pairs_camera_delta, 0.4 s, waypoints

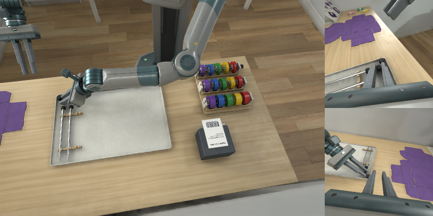R -526 -147 763, 11 96 26, -99 13 -8, 22. L -439 -36 856, -75 26 61, 4 -90 43, 19. Base. Camera 786, 2 -43 -90

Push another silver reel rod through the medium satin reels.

R: position x=+0 y=+0 z=+0 | L: position x=+14 y=-22 z=-43 rotation rx=+3.6 ry=-1.3 rz=-1.6 grip=-19
